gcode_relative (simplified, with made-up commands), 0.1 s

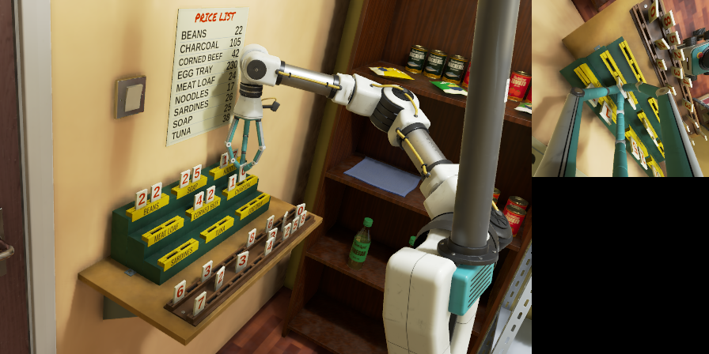R 712 -208 148, -5 -1 -100, -65 76 3, 1, tips 0 -5 198, 9 5 199, -4 2 199. Base. Camera -80 733 711, 54 -72 -43, -74 -65 17

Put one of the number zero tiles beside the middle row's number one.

G91 G1 X0.2 Y-0.5 Z-1.9 A1.0 B-0.5 C0.0 S4.9
